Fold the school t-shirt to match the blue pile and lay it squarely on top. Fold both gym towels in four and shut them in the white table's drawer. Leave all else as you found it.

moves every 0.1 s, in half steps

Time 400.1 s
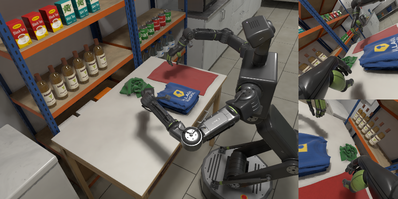C540 R519714602500600500401500485019t515531624i521565625m504566625r487566622l472568610e612685631 L478722517498594535508535407019t515470625i521436626m504436626r487436622l471434609e524699418

R470506497500508500500t501508498i500496499m500497499 L492500519494474495500l501497500
R473506498500508500500t499496501i500501501m500500501 L493500518495474496500
R478504497500506500500 L494498515496478498500
R482502499501506502500 L495498514496480495500
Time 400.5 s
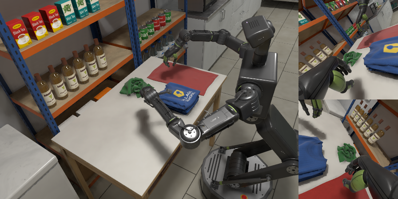C540 R513716602501600500401501490021t515530624i521565625m504565626r487566622l472568610e607686630 L476723520495595531526531408022t515472624i521435626m504434626r487434622l472432609e523696420

R482502499501506502500 L495498514496480495500
R480504497500506500500 L495498514495480496500
R478504497500506500500 L495498516495480496500
R479504498500506500500 L495498516495478496500
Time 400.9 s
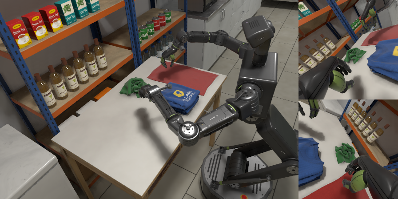C540 R508717601501600500400501495022t515529624i521565625m504566626r487566622l472568610e603686628 L475723524495596526541526413022t515472624i521435626m504434626r487434622l472432609e521694422

R478504497500506500500 L494498515495478496500
R476504498501508502500 L494498515495478496500e490488520
R476504498501508502500 L494500515495478496500e488484524
R477504500500506500500 L492498516495478496500
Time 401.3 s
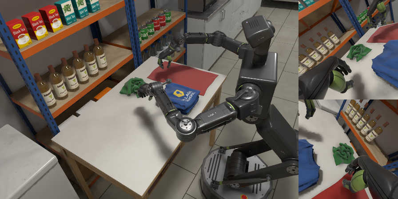C540 R502718601500600500400500500022t515529624i521565625m504566626r487566622l472568610e598686626 L473723527493597521555521419022t515472624i521435626m504434626r487434622l472432609e519692426

R476506498500506500500 L493498518495476496500
R476506498501508502500 L493498518495476496500
R476504498501508502500 L495500516495478496500
R476504498500508500500 L494500515494478495500
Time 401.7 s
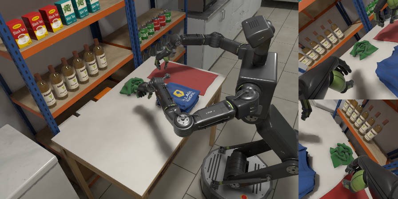C540 R496720601500600500400500505022t515529624i521565625m504566626r487566622l472568610e593687623 L471724530493598516569516429022t515472624i521435626m504434626r487434622l472432609e517690432

R476504498500508500500 L492498516494476495500
R478504497500506500500 L493498518495476496500
R479504498500506500500 L494500515495478496500
R478504497501506502500 L494500515495480496500
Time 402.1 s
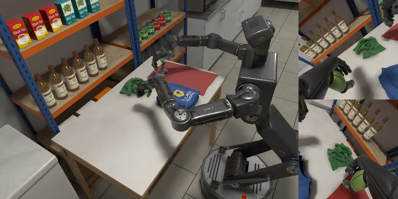C540 R491721601501600500401501510022t515529624i521565625m504566626r487566622l472568610e588687619 L469724534494599511581511442022t515472624i521435626m504434626r487434622l472432609e515689440

R478504497501506502500 L494498515495478496500
R479504498498506501500 L495498514495480496500
R482502499498506501500 L495498514496480495500
R480502497501506502500 L495498514495482496500
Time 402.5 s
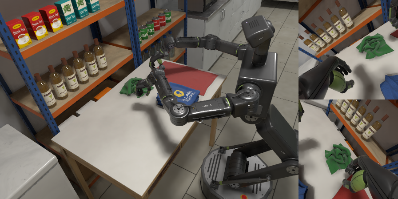C540 R486722600500600499401500515022t515529624i521565625m504566626r487566622l472568610e584687616 L467724537496600507589506455022t515472624i521435626m504434626r487434622l472432609e514688448

R480504497501506502500 L494498515495480496500
R476506498500508500500 L492500516495476496500
R472506499500510500500 L492502519494474495500
R473504498500508500500 L493500518494476495500
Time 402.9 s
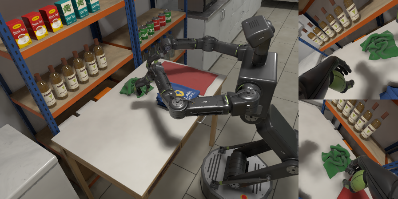C540 R480724600500600499402501521022t515529624i521565625m504566626r487566622l472568610e579687612 L465725540499600502596501471022t515472624i521435626m504434626r487434622l472432609e514686457

R480504497501506502500e477490480 L492498513495480496500
R490500497e486492488
L501496502
R503496498500500500500
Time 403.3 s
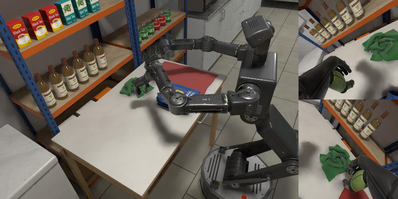C540 R478725600500600500403500522022t515529624i521565625m504566626r487566622l472568610e577686609 L464724542500600500597500477022t515472624i521435626m504434626r487434622l472432609e514685463

L504498499500500500500
hold
B501500499
L502498499 B506497491
B515491476
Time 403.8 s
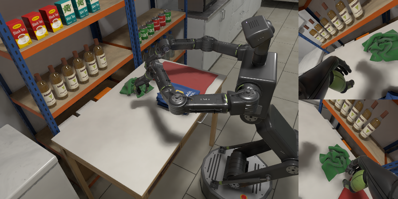C540 R478724602500600500403500523022t515529624i521565625m504565626r487566622l472568610e577686610 L464724543500600500597500476022t515472624i521435626m504434626r487434622l472432609e513685465

B525484459
B533478446
B539474436
B542473432
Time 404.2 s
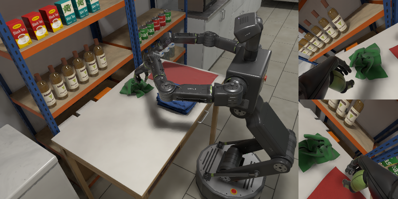C540 R486725636500600500407500538022t515529624i521565625m504566626r487566622l472568610e586686629 L464725581501600500592499462022t515472624i521435626m504434626r487434622l472432609e501685496

B541473433
B537475438
B531480448
B523486462
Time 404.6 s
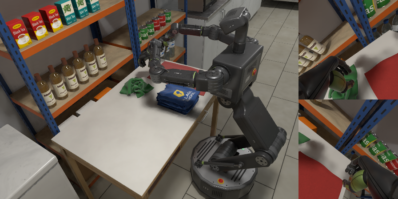C540 R503725676500600499416500554022t515529624i521565625m504566626r487566622l472568610e600686651 L471725626500600500584499445022t515472624i521435626m504434626r487434622l472432609e491685534

B513492480
hold
hold
R500496493
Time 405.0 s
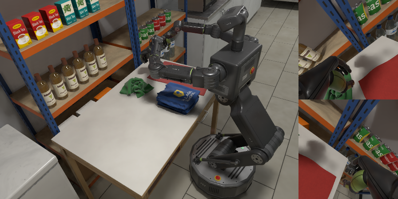C540 R508724682500600500418500557022t515529624i521565625m504565626r487566622l472568610e603686655 L473724633500600500582500443022t515472624i521435626m504434626r487434622l472432609e490685541

hold
hold
hold
hold
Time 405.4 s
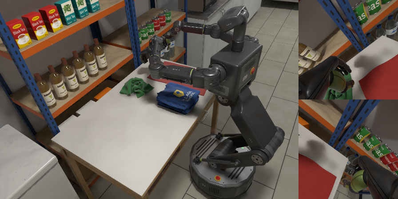C540 R507725683500600499418500557022t515529624i521565625m504566626r487566622l472568610e603686654 L473725634500600500582500443022t515472624i521435626m504434626r487434622l472432609e490685542

hold
hold
hold
R502506499t500499500i500501500m500501499r500501500l500501500 L500506497t500501500i500499500m500499500r500499500l500499500
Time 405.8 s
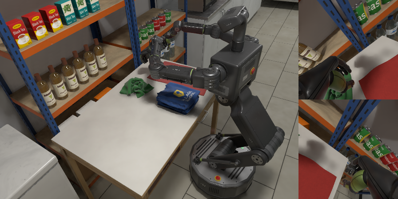C540 R507725682500600500418500557022t515529624i521565625m504566626r487566622l472568610e603686654 L473724633500600500582500443022t515472624i521435626m504434626r487434622l472432609e490685542

R499516498 L500516497
R498524497 L500524497
R498526497 L498528497
R499532496 L498532497
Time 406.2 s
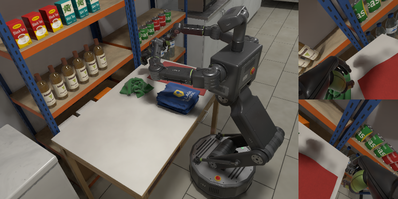C540 R507729682500600500418500557024t515528624i521566625m504566625r487567622l473569610e602688654 L473729633500600500582500443024t515472624i521434626m504433626r487433622l472431609e490688541

R499534496 L499536496
R498538497 L499540496
R499540498 L498542494500498500500
R499540498 L496542495
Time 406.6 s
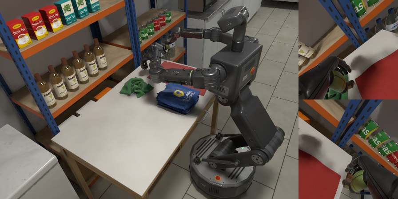C540 R506738682500600499418500557024t515528624i521566625m504566625r487567622l473569610e602693653 L472738632500600500582500443024t515472624i521434626m504433626r487433622l472431609e490693541

R498540497 L498542497
R498538497 L499540496
R498536497 L498538494e503516500
R498532497501498502500 L496534495e503512500
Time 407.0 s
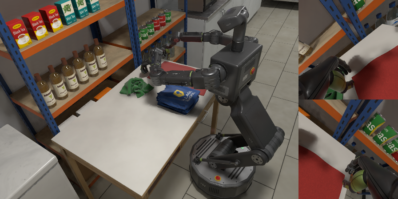C540 R505747682500600499418500557024t515528624i521566625m504566625r487567622l473569610e601697652 L472748632500600500582500443024t515473624i521434626m504433626r487433622l472431609e491697540

R499530496 L498530497e504512502
R502524499 L500524497
R502516499 L500518497501500502500
R500508497 L500508497
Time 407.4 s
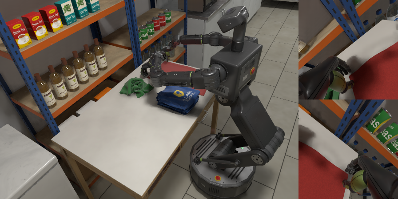C540 R505753682500600500417500556024t515528624i521566625m504566625r487567622l473569610e600700651 L471753632500600500582500443024t515473624i521434626m504433626r487433622l472431609e491699540

hold
hold
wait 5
R502500499 L499500498
R502502499 L499502498
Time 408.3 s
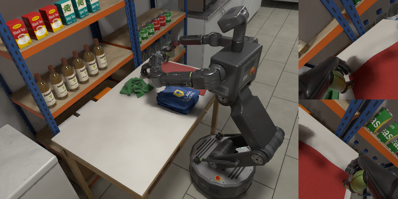C540 R504753682499600500417500556024t515528624i521566625m504566625r487567622l473569610e600700651 L471754632500600500582500443024t515473624i521434626m504433626r487433622l472431609e491700540

R503504498 L502504499
R503504498 L503504498
R502504499 L503504498
R502504499 L502504499
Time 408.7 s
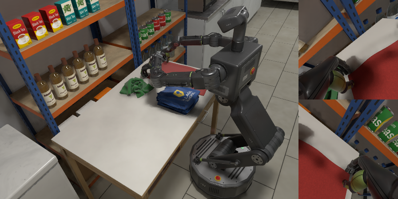C540 R504755682499600500417500556024t515528624i521566625m504566625r487567622l473569610e600701650 L471756632500600500582500443024t515473624i521434626m504433626r487433622l472431609e491700540

R502504496 L500504500
R503506498 L502504499
R502506499 L502504499
R502506499 L502504499
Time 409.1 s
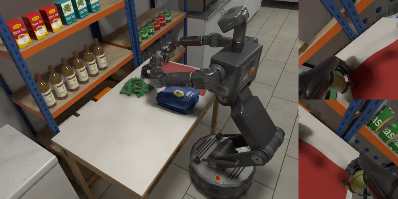C540 R504755682499600500417499556024t515527624i521566625m504566625r487567622l473569610e600701650 L471757632500600500582500443024t515472624i521434626m504433626r487433622l472431609e492701540

Rm499500501 L502504499
R503508498
Rt501499500
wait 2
Rt501504500i500495500m500495500r500495500l500494500 L500504497t500495500i500506500m500506500r500506500l500506500
R506506495 L505504496
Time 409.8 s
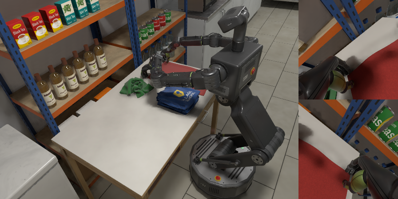C540 R504755682499600500417499556021t514528624i521564626m504564625r487564622l472566610e600701650 L471757632500600500582500443020t515471625i521437626m504436626r487436622l472434610e492701540

R508508494i500495500m500495500r500495500l500494500 L506504495i500507500m500506500r500506500l500506500
R508508494t501504500i500495500m500495500r500495500l500494500 L505506494t501495500i500507500m500506500r500506500l500506500
R508508494500500497500i500495500m500495500r500495500l500494500 L505506494t501495500i500507500m500506500r500506500l500506500
R508508494t501503501i500494500r500495500l500494500 L505506494t501495500i500508499m500506499r500506500l500506500
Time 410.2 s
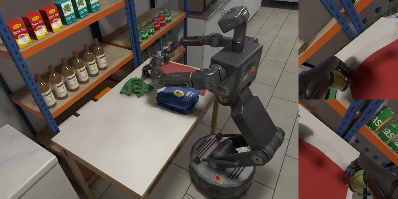C540 R505755681500600500417499556011t514532624i521559626m504557625r487558622l472558610e601702651 L472757631500600500582500443008t514466625i521443627m504444626r487443622l472442610e491701539

R509508496t501504500i500493499m500496500r500494500l500494499 L505506494t501495500i500508499m500506499r500506500l501506500
R509508496t500504500i500493499m500496500r500495500l500494499 Lt501495500i500509498m500506500r500506500l501506500
Rt500506500i500493500m500496501r500494500l500494500 Lt501494500i500504499r500506500l500506500
Ri500494500m500496501r500494500l500495500 Lt500498499m500506499r500505499l500505500
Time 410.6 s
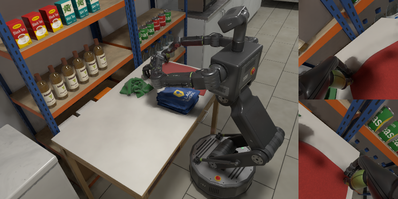C540 R506755680500600500417499556003t515535625i521554626m504553625r487552622l472551609e602702651 L473757631500600501582501443003t515465626i522445627m504448627r487451622l472449610e491701539

R506508498t500506500i500499499m500495500r500494500 Lt501490497i499510497m500503498
R506510498t500508499i500499499m500494500 Lt502477491i498518493m500507496
Rt502517495i499489496m501496498 Lt504465484i497524490m501509494
Rt503530487i498481492m501492495 Lt505462481i496523489m501511494
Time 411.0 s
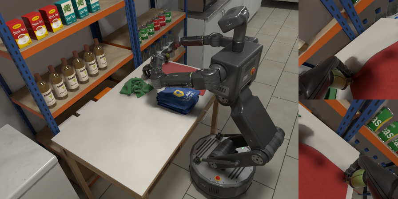C540 R506755680499600500417499556000t515536626i521552626m504550626r487547622l472549609e602702651 L473757631500600501582501443000t515464625i522449626m505449626r487453621l472451610e491701539

Rt505541479i498475488m501489493
Li497523489
R504508499i495480490
hold
hold
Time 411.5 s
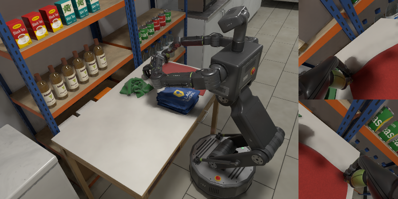C540 R506755680500600500417500556000t513539625i522549625m502549625r487547622l472549609e602702651 L473757631500600501582501443000t515463624i521447626m506449626r487453621l472451610e491701539

R506498501m503489495 L502498493
R507488500 L504488492
R509476498 L504476492
R512464496t506533482m504487493 L508462491
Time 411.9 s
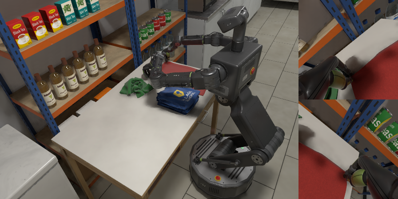C540 R507752680500600500417500556000t513547622i521544623m501552628r487547622l472549609e603701652 L473754630500600500582500443000t515463624i521447626m506449626r487453621l472451610e491701538

R512454493 L513454490
R516452491t507529484 L514454489
R516454488501500502500 L515454486
R519456488 L518454487501498502500
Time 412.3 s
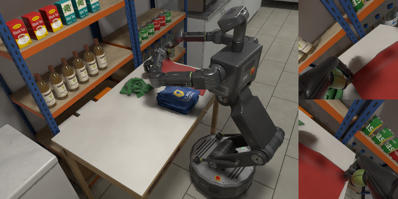C540 R510743678499600501417499556000t512548622i521544624m501553628r487547622l472549609e607697655 L476744628500600501582501443000t515463624i521447626m506449626r487453621l472451610e489697536

R522454486502500503500 L522454483502500503500
R527452482 L526452481501500504500e492476489
R530454480502500503500 L529452478501500504500e492474489
R532454479 L533454478
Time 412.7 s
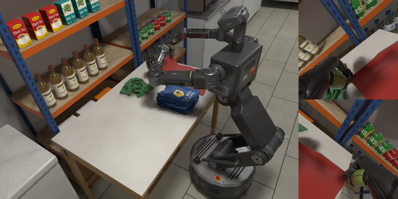C540 R516733674497600503417496556000t512548622i521544624m501553628r487547622l472549609e614694658 L482734624496600502582504444000t515463624i521447626m506449626r487453621l472451610e487692534

R535456476502500503500e532478513 L535456476501500502500
R535456474e536482511 L538458474502498503500
R540462473501502504500e534490509 L538462471
R540464473e536492508 L538464471501500502500
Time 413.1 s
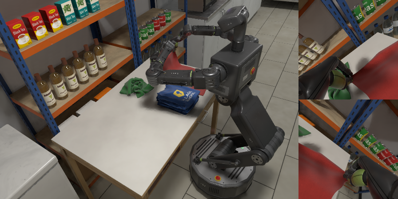C540 R523725669494600504418493557000t512548622i521544624m501553628r487547622l472549609e622691660 L490726619495600504583507444000t515463624i521447626m506449626r487453621l472451610e486689531

R540468473501500502500e533486508 L540470473501500502500
R537470472e529488506 L540470473501500504500
R535476474501500502500 L537474472
R532478476501500502500 L532478476501500502500
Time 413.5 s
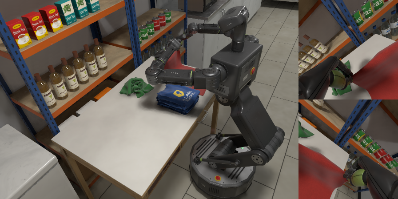C540 R531719664492600505418491557000t512548622i521544624m501553628r487547622l472549609e629689661 L498720613492600505583509444000t515463624i521447626m506449626r487453621l472451610e485686530

R528484481 L527484480
R521486484501500502500 L522488483
R513492490 L513492490
hold
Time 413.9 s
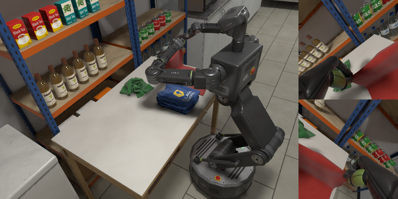C540 R535717661491599506418489557000t512548622i521544624m501553628r487547622l472549609e633688662 L501718611492600505583509444000t515463624i521447626m506449626r487453621l472451610e485686530

hold
hold
hold
L502498496501500502500
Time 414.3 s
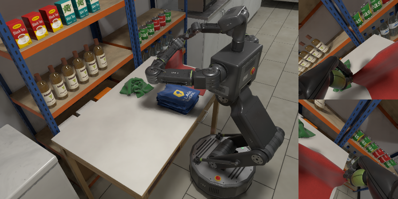C540 R535717661491599506418490557000t512548622i521544624m501553628r487547622l472549609e633688662 L501718611492600505583509444000t515463624i521447626m506449626r487453621l472451610e485686530

hold
hold
hold
B496499500
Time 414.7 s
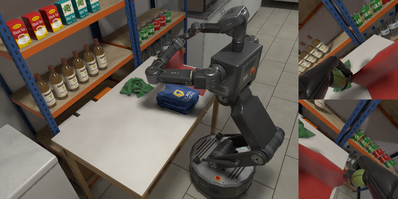C540 R535717661491599506418490557000t512548622i521544624m501553628r487547622l472549609e633688662 L501718611492600505582510444000t515463624i521447626m506449626r487453621l472451610e485686530

B486497500
B472495500
B458493500
B448491500
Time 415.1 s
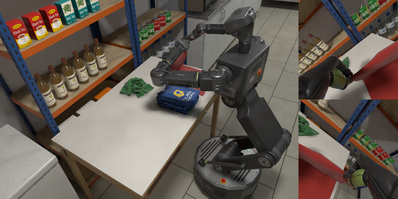C540 R546718654492599506418490557000t512548622i521544624m501553628r487547622l472549609e642688656 L512719603492600505583510444000t515463624i521447626m506449626r487453621l472451610e494686524

B443490500
B442490500
B447491501
B457492501
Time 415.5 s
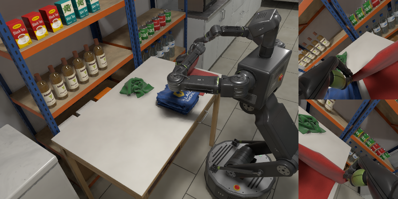C540 R566717639491599506418489556000t512548622i521544624m501553628r487547622l472549609e662688642 L533718589491599505583510445000t515463624i521447626m506449626r487453621l472451610e514686510

B469494500
B484497500
hold
hold
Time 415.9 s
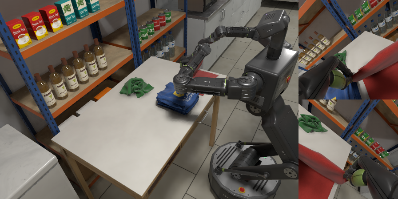C540 R571717636491599506418489556000t512548622i521544624m501553628r487547622l472549609e669688637 L538718586491599505583510445000t515463624i521447626m506449626r487453621l472451610e522686505

hold
hold
hold
hold
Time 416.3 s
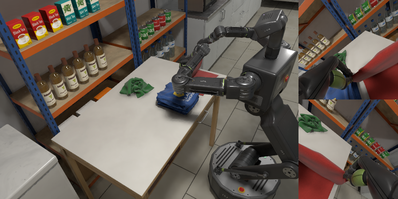C540 R571717636491599506418490556000t512548622i521544624m501553628r487547622l472549609e669688637 L538718586491599505583510444000t515463624i521447626m506449626r487453621l472451610e521686505

hold
hold
hold
hold
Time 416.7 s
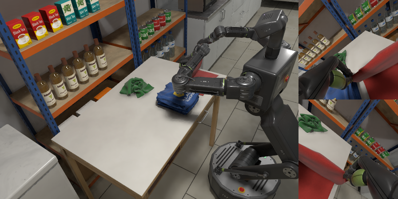C540 R571718636491599506418490556000t512548622i521544624m501553628r487547622l472549609e669688637 L537718586492600505583510445000t515463624i521447626m506449626r487453621l472451610e521686505

hold
hold
R508500494502500503500 L508502494502500503500
R514506489505500506500 L514506489505500506500
